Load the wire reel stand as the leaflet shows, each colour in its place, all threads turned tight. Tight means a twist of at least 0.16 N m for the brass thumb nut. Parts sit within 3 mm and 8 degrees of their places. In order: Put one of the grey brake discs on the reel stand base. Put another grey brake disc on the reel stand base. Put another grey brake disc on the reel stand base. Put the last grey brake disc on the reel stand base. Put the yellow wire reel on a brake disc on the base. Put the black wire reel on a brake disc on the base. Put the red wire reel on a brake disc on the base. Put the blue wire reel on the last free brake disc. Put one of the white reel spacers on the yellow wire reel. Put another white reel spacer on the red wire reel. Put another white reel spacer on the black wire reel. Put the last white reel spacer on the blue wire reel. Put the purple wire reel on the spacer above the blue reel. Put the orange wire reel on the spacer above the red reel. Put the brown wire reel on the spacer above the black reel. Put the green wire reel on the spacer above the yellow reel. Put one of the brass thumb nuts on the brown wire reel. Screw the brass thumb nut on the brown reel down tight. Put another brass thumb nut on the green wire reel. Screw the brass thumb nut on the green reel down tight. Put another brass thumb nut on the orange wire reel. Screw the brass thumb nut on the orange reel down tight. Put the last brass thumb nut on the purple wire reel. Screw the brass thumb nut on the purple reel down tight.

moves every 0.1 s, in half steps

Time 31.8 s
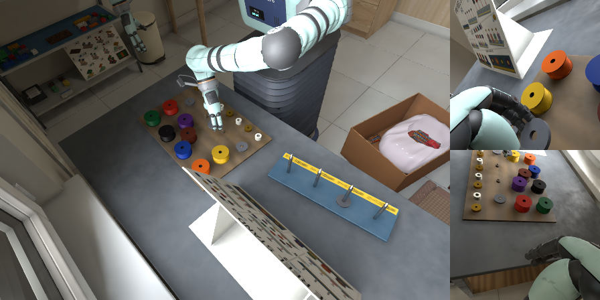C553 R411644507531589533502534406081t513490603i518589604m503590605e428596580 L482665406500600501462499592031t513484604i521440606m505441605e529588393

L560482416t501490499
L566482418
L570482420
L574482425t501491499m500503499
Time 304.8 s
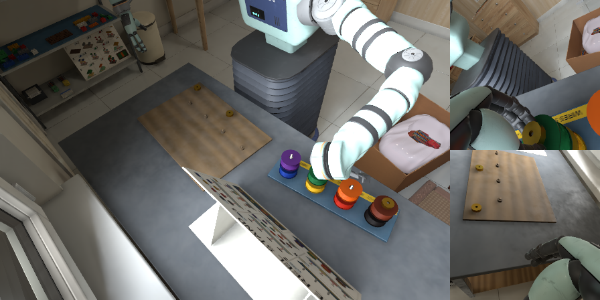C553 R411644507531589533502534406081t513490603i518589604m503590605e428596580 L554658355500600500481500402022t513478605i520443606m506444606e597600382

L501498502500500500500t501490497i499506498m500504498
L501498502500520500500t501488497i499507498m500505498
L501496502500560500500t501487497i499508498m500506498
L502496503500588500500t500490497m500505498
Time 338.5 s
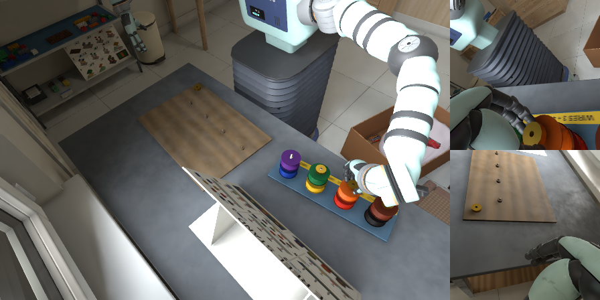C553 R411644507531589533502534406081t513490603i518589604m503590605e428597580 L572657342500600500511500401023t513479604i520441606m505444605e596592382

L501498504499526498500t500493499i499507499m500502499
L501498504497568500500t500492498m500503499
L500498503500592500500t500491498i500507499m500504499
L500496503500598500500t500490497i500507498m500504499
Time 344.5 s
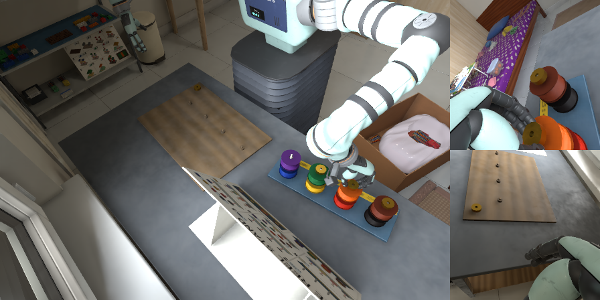C553 R411644507531589533502534406081t513490603i518589604m503590605e428596580 L572658343500600500401500511020t512477604i520444605m505446605e600582386

L503496500500598500500
L503496500500596500500
L503496500500596500500
L503496500501596502500
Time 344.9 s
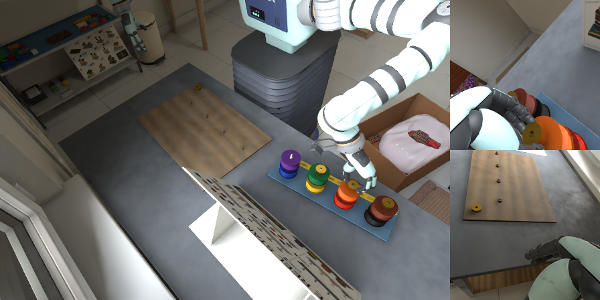C553 R411644507531589533502534406081t513490603i518589604m503590605e428597580 L572658343501600500436500577020t512477604i520444605m505446605e613580393

L503496500501596502500
L503496500500598503500
L503496500500598503500
L502498499501596502500e538500541
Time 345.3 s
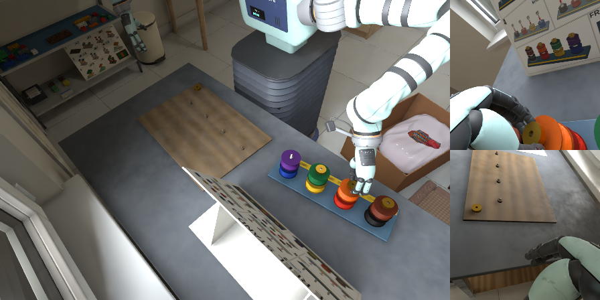C553 R411644507531589533502534406081t513490603i518589604m503590605e428597580 L573658342501600500506500600019t512477604i520444605m505445605e626579404

L503498500501592502500
L501496502500584503500t501492498i500505499m500504499
L502496499500550503500t501497500i500502500m500502500
L502496499500510503500t500501500i500499500m500501500
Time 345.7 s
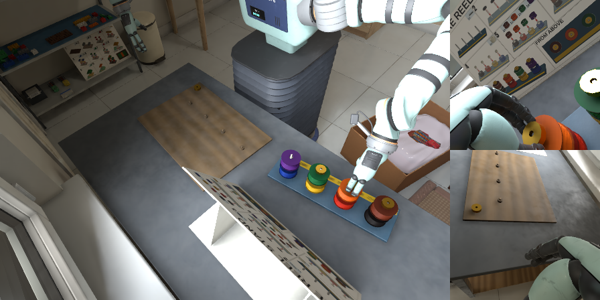C553 R411644507531589533502534406081t513490603i518589604m503590605e428597579 L573658342500600500552500585021t512478604i520443605m505445605e629578409

L500498503500466500500t500501500m500499500
L501498504502430499500t500501500i500498500m500498500
L501496502500410500500t500502500i500498500m500498500
L503496500498402501500t501505500i500495500m500495499
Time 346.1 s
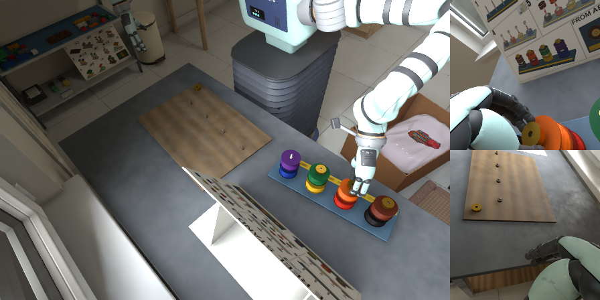C553 R411644507531589533502534406081t513490603i518589604m503590605e428597580 L572658342500600501502499600026t512479604i520440605m505442606e627578406

L503496500498398501500i500495500m500495499
L501498502499398498500i500497500m500496500
L500498503499400498500i500501500
L498498501499400498500i500501500e432510446
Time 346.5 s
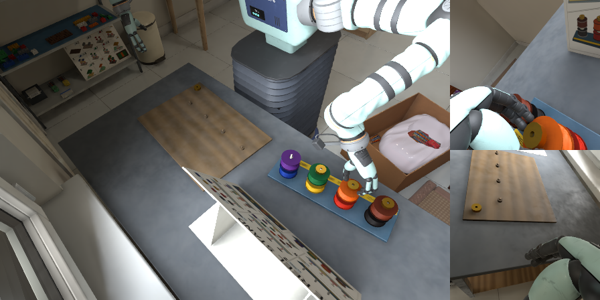C553 R411644507531589533502534406081t513490603i518589604m503590605e428597579 L573658342499600500433499574033t512483604i520437605m506437605e617580396

L500498503502398499500
L500494503502398499500
L500496503500398497500
L497498502500400497500e433510467
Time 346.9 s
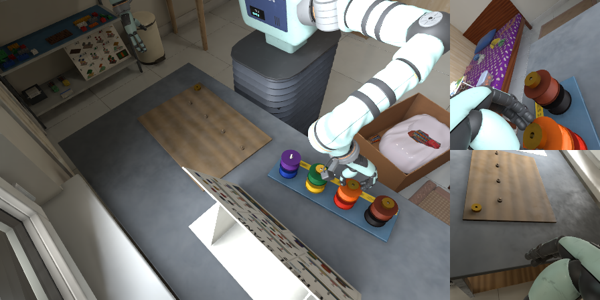C553 R411644507531589533502534406081t513490603i518589604m503590605e428597580 L572658343499600500400499506033t512484604i520438605m505437605e603583387

L497498502500400500500
L498496501499400498500
L501496502502402499500
L500496500500402500500
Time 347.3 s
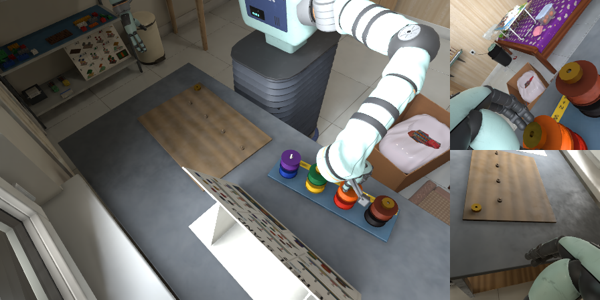C553 R411644507531589533502534406081t513490603i518589604m503590605e428596580 L572657342500600500424500435033t512484604i520438605m505437605e594586383

L500498500500402500500
L501498502500404500500
L503498500498404501500
L503498500498406501500t500499500m500501500
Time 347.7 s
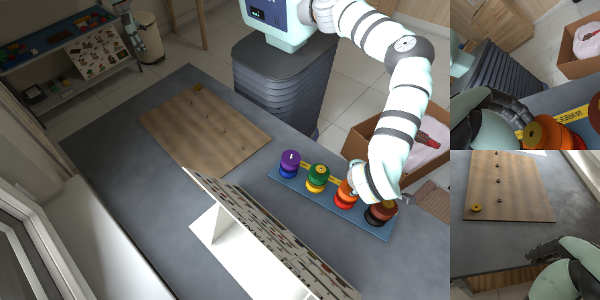C553 R411644507531589533502534406081t513490603i518589604m503590605e428596580 L571658342500600500490500401033t512484604i520438605m505437605e593591382

L503496500500434500500t500495500i500504500m500505500
L501496502501472502500m500505500
Lt500496500i500504500m500505500
Lt500496500i500504500m500505500
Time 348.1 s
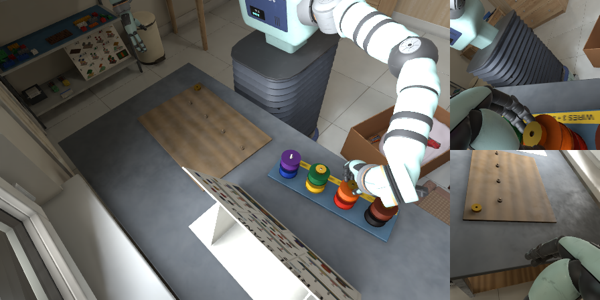C553 R411644507531589533502534406081t513490603i518589604m503590605e428597580 L571658342500600500511500401024t512479604i520442605m505443605e596593382

Lt500496500i500504500
Lt500499500i499500500m500501500
Lt501494498i499502499m500502498
L502498503499530498500t501489497i499505499m500504498
L502498503499572498500t501488497i500506499m500505498
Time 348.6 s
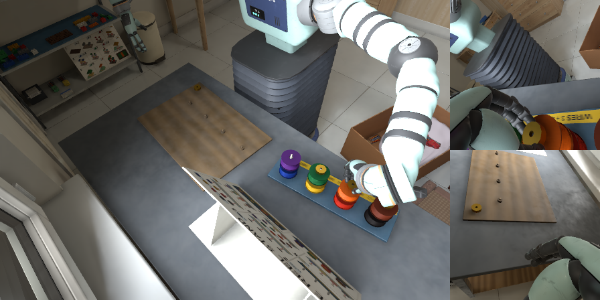C553 R411644507531589533502534406081t513490603i518589604m503590605e428596580 L571658342500600500502500400020t513477604i520443605m505445605e595593382

L501496504500592500500t501488497i500507499m500506499
L501496504500598500500t501488497
L504498505500598500500i499507498m499506498
L505498504500598500500
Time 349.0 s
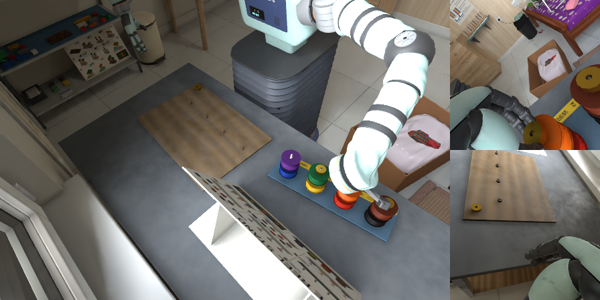C553 R411644507531589533502534406081t513490603i518589604m503590605e428596580 L572658342500600500434500425019t512477604i520444605m505446605e593588382

L504496502500598500500
L504496502500598500500
L504498502500596500500
L504498502500596500500
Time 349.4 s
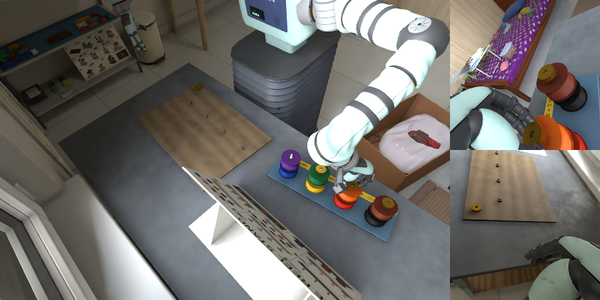C553 R411644507531589533502534406081t513490603i518589604m503590605e428596580 L572658343500600500400500492019t512477604i520444605m505447605e599583385

L503496500498598501500
L503498500498596501500
L503498500500596500500
L503496500500596500500
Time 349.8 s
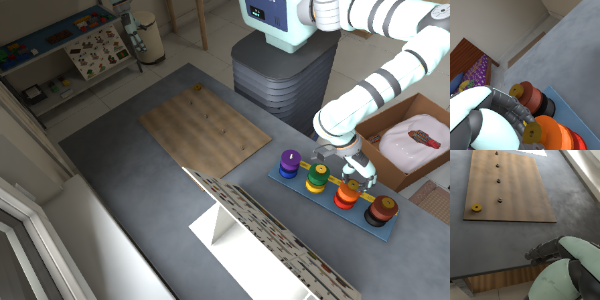C553 R411644507531589533502534406081t513490603i518589604m503590605e428597580 L572658343500600500422500563019t512477604i520444605m505447605e612581392

L503496498500598500500
L503498498501598502500
L503498500501596502500e553496551
L502496499500596503500
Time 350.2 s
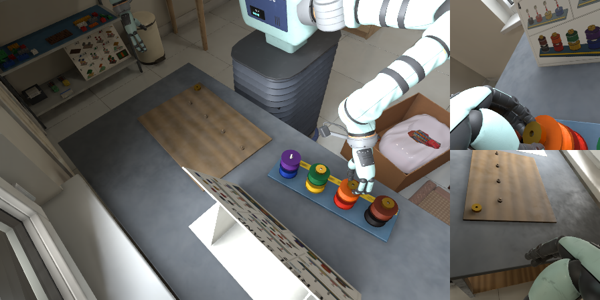C553 R411644507531589533502534406081t513490603i518589604m503590605e428597580 L573658342501600500487500599019t512477604i520444605m505446605e624579403

L502498499500594503500
L501498502501588502500
L502496499501568502500t501493498i500504499m500503499
L502496499500534503500t501500500i500501500m500501500
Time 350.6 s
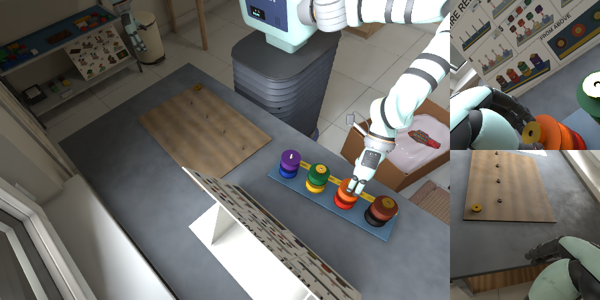C553 R411644507531589533502534406081t513490603i518589604m503590605e428597579 L573658342501600500550499587019t512476604i520443605m504446605e629578408

L501496502500492503500t500501500i500499500m500499500
L502498503503448500500t500501500i500498500m500498500
L500498503500420500500t500502500i500498500m500498500
L500496500497408500500t500503500i500498500m500498500
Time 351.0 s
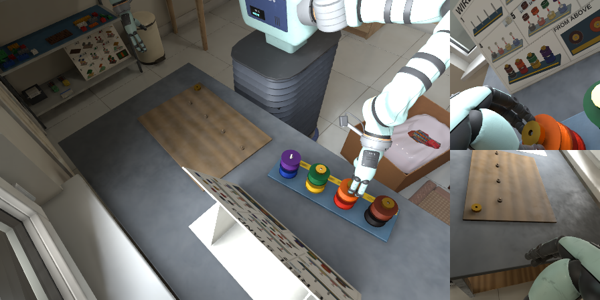C553 R411644507531589533502534406081t513490603i518589604m503590605e428597580 L572658342500600501522499598024t512479604i520441605m504443605e628578407

L501496502497402500500t500506500i500496500m500494500
L501496502500398500500
L498496501500398500500t501503500i500498500m501496500
L498496501499400498500m501499500
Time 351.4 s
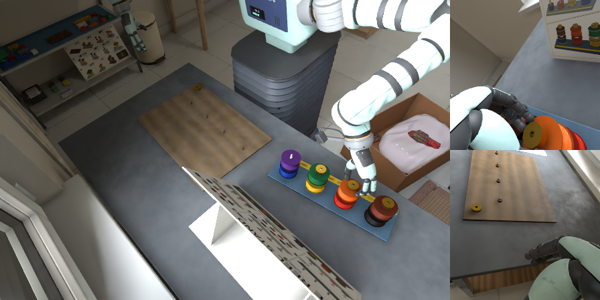C553 R411644507531589533502534406081t513490603i518589604m503590605e428597579 L572658342499600501449499586033t512484604i520437605m505438605e619580397

L500496503500400497500e428510446
L500498503500398497500
L498496501499398498500
L498496504499400498500
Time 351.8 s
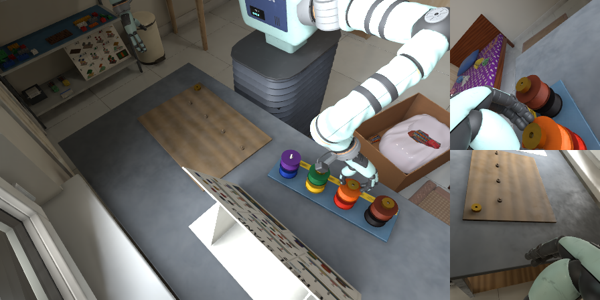C553 R411644507531589533502534406081t513490603i518589604m503590605e428597580 L572658342499600500404499527034t513484604i520437605m505438605e605582388

L500496503502400499500
L498498501502402499500
L498498501500402500500
L500496500500402500500
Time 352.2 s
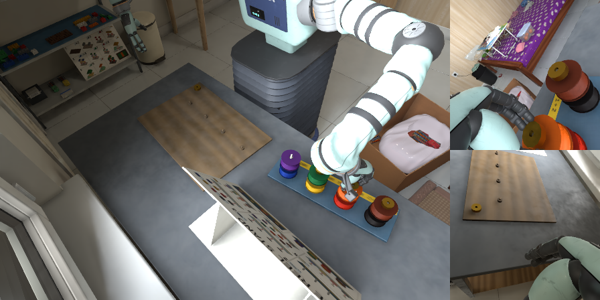C553 R411644507531589533502534406081t513490603i518589604m503590605e428596580 L572658343500600500412500452034t513484604i520437605m505438605e595586383

L500496500500404500500
L501498502500404500500
L503498500500402500500
L503498500500402500500
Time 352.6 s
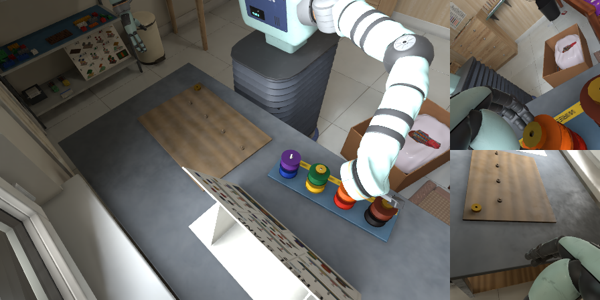C553 R411644507531589533502534406081t513490603i518589604m503590605e428596580 L571658342500600500470500405034t513484604i520437605m505438605e593591382

L503498500500414500500t500497500i500503500m500503500
L501496502500448500500t500495500i500505500m500505500
Lm500505500
Lt500496500i500505500m500505500
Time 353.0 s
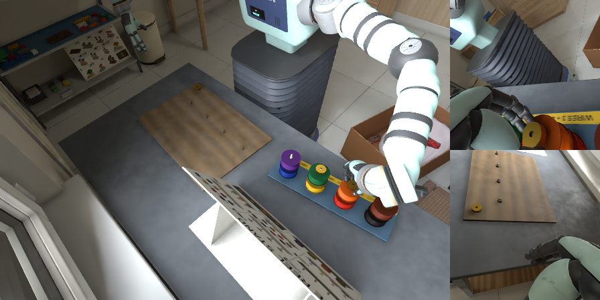C553 R411644507531589533502534406081t513490603i518589604m503590605e428596580 L572658342500600500512500401026t513480604i520441605m505442605e596594382

Lt500496500i500505500m500504500
Li499500500
L502498503498500501500i499502499m500501499
Lt500493498i499504498m500503498
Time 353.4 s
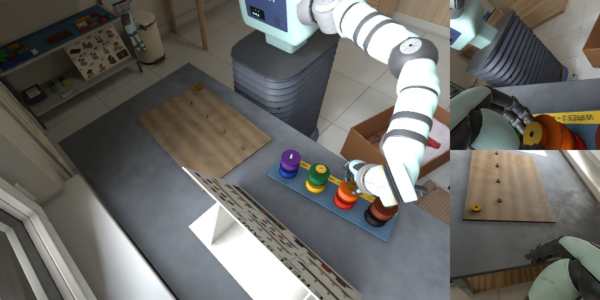C553 R411644507531589533502534406081t513490603i518589604m503590605e428597580 L571658342500600500511500401022t513478605i520442605m505445605e597593383

Lt501488496i499507498m500505497
Lt501488496m500505498
L501496502t501488497i499507499m500505499
L501496502500526500500
L502496503500568500500
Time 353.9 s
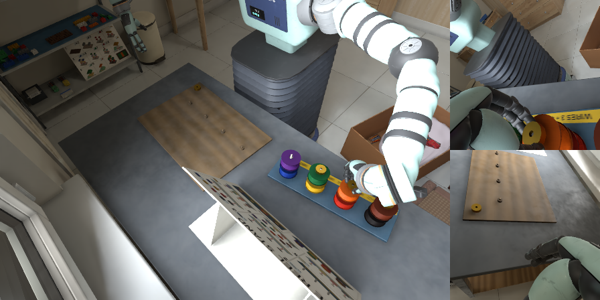C553 R411644507531589533502534406081t513490603i518589604m503590605e428596580 L572658342500600500503500400020t513477604i520443605m506445605e596593382

L501498504500592500500
L501498504499598498500
L502496503499598498500
L502496503500598500500
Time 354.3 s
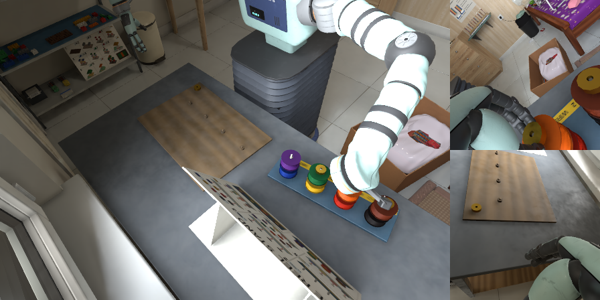C553 R411644507531589533502534406081t513490603i518589604m503590605e428596580 L572658342500600500435500424020t513477604i520443605m506446605e593589382

Re496506498 L504498502500598500500e510472507
L504498502500598500500
L503496500500598500500
L503498500500596500500
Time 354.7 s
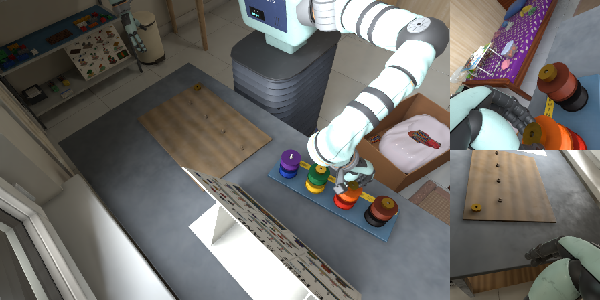C553 R411644507531589533502534406081t513490603i518589604m503590605e428597580 L572658343500600500400500490020t512477604i519444605m505446605e599583385

L503498500500596500500
L503496500500598500500
L503498500500598500500
L503498500500596500500
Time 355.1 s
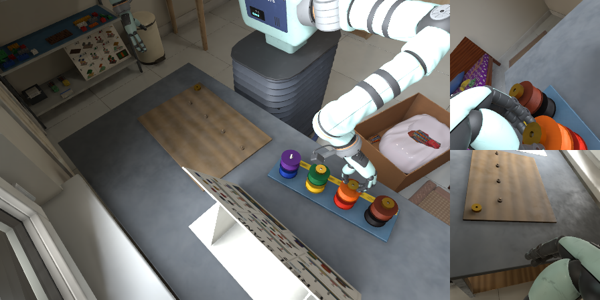C553 R411644507531589533502534406081t513490603i518589604m503590605e428597580 L572658343501600500421500562020t512477604i519444605m505446605e611581392

L503496500500596503500
L504498499500596503500
L502498499501596502500
L502496499501598502500
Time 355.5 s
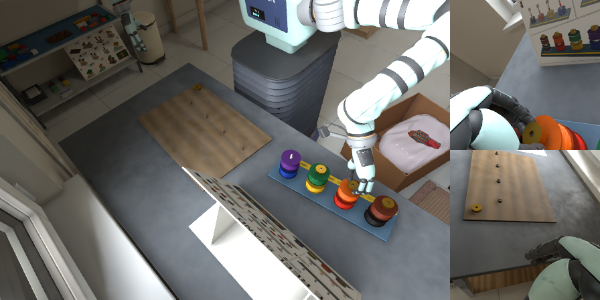C553 R411644507531589533502534406081t513490603i518589604m503590605e428597580 L572658342501600500485500599020t512477604i519444605m505446605e624579403

L503498500501594502500
L501498502501588502500e519498523
L502496499500572503500t501493498i500504499m500503499
L502496499500538503500t500499500i500501500m500501500
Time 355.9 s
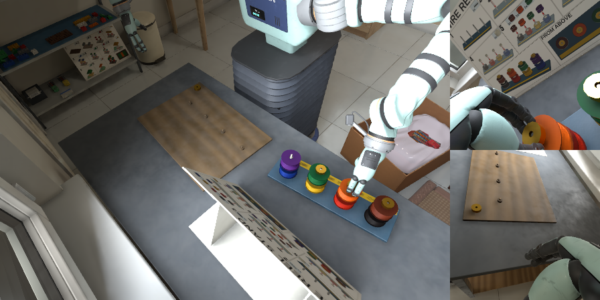C553 R411644507531589533502534406081t513490603i518589604m503590605e428597579 L572658342501600500550500587020t512477604i520443605m505445605e629578409

L501498502501496502500t500501500i500499500m500499500
L501498502503454500500t500502500i500499500
L501498502500426500500t500502500i500498500m500498500
L501496502497410500500t500503500i500498500m500498500
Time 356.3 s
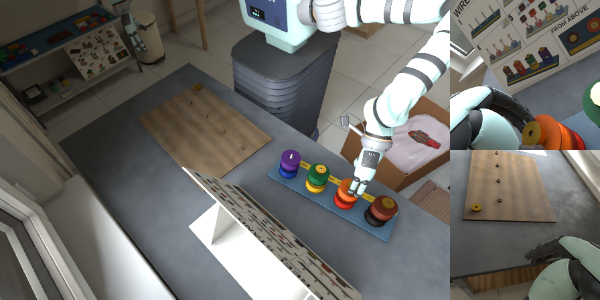C553 R411644507531589533502534406081t513490603i518589604m503590605e428597579 L572658342500600501525499597024t512479604i520441606m505443605e628578407

L501494502497402500500t500504500i500496500m500494500
L500496500498400501500
L498498501500400500500t501503500
L500498503500400497500m500499500
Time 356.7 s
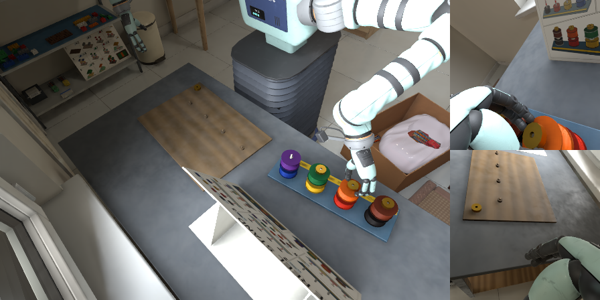C553 R411644507531589533502534406081t513490603i518589604m503590605e428597579 L572658342499600500453499588032t512483604i520438606m505438605e619580398

L500496503500400497500e431510447
L500496503499398498500
L498494501499398498500
L498498504502400499500
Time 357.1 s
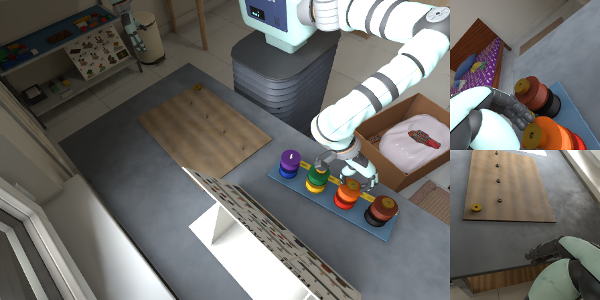C553 R411644507531589533502534406081t513490603i518589604m503590605e428597580 L572658342499600500405499531033t513484604i520438606m505438605e606582388

L500498503502400499500
L498496501500400500500
L498496501500402500500
L500498500502402499500
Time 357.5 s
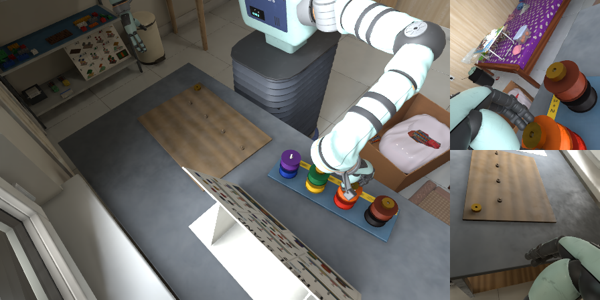C553 R411644507531589533502534406081t513490603i518589604m503590605e428597580 L572658342499600500410499456033t513484604i520438606m505438605e596586383

L500498500500402500500
L501496502500404500500
L501496502500404500500
L501498502500404500500
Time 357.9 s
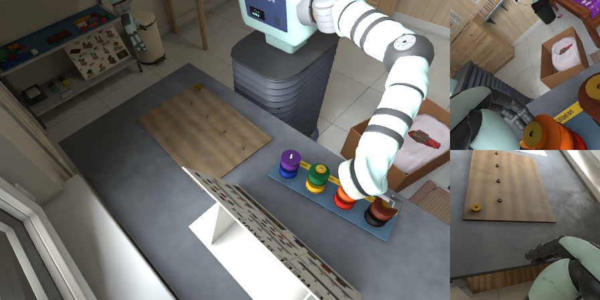C553 R411644507531589533502534406081t513490603i518589604m503590605e428597580 L571658342500600500466500406033t513484604i520438606m505438605e593591382

L503498500500408500500t500498500i500503500m500503500
L503496500500440500500t500495500i500506500m500505500
L501496502498478501500i500506500m500505500
Lt500496500i500506500m500505500
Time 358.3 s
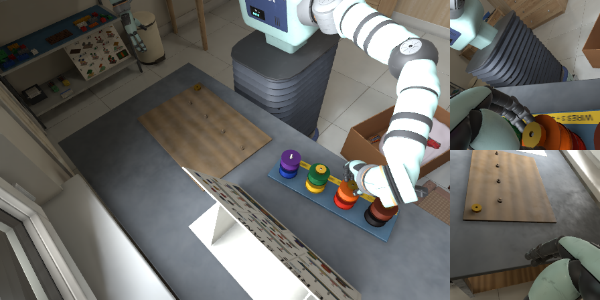C553 R411644507531589533502534406081t513490603i518589604m503590605e428597580 L572658342500600500512500401026t513480604i520442606m505442605e597594382

Lt500497501i500501500m500504500
L501498502t500497500
Lt500497499i499505499m500502499
Lt500492498i499508498m500504498
Lt500492498
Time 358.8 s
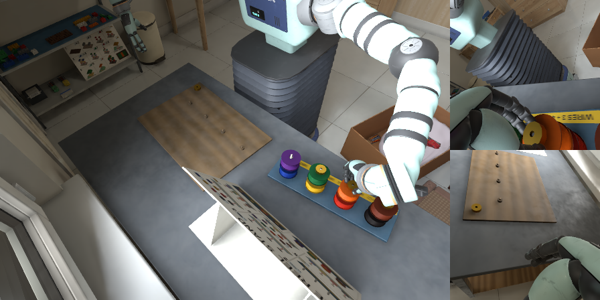C553 R411644507531589533502534406081t513490603i518589604m503590605e428597580 L571658342500600500511500401021t513478604i520443606m505445605e597594383

L501498502500520500500t501487496i499510497m500506497
L502498503500562500500t502480493i498514496m499510496
L501498504500594500500t502477491i498515495m499511495
L502496503500602500500t503476491i498515495m499511496
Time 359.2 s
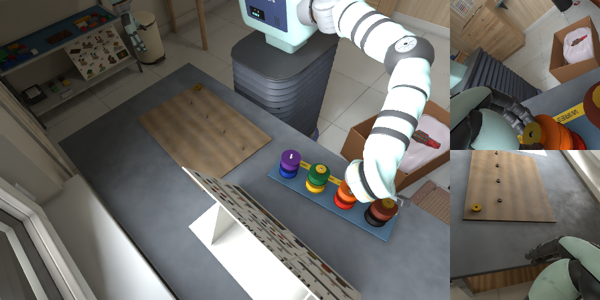C553 R411644507531589533502534406081t513490603i518589604m503590605e428597580 L572658342499600500461500408019t513477604i521444605m505446604e594592382

L502496503500604500500
L502496503499604498500i497515495
L502498503499604498500
L502498503500604500500
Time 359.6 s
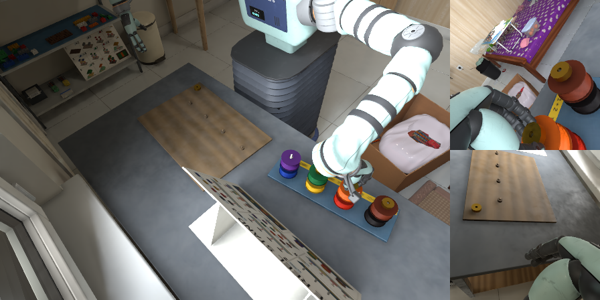C553 R411644507531589533502534406081t513490603i518589604m503590605e428597580 L572658342500600500406500465019t513477604i520444605m504447605e596586383

L502496503500588500500
L502496503500560500500
L501498502500540500500
L501496502500534500500
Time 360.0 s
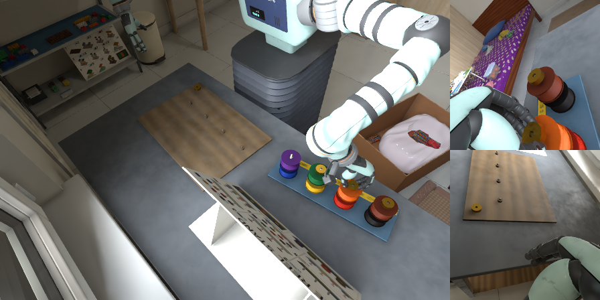C553 R411644507531589533502534406081t513490603i518589604m503590605e428597580 L572658343500600500400500509019t515477604i520444605m504447604e602584386

L503496500500534500500t500477491m501509496
L502496499500534500500
L502496499500534500500
L502496499500534500500
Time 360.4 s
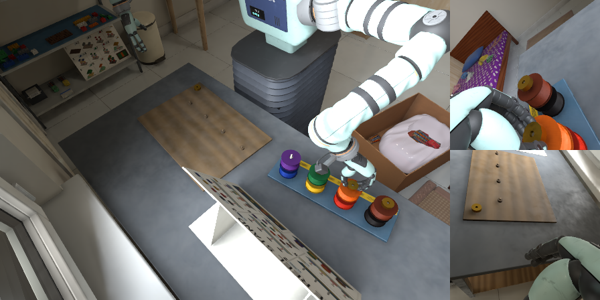C553 R411644507531589533502534406081t513490603i518589604m503590605e428597580 L572658343500600500406500535019t516477604i519444605m505447605e606583388

L502496499500534500500t497476491
L502496499498534501500
L500498500498534501500
L500498500500534500500t495477491
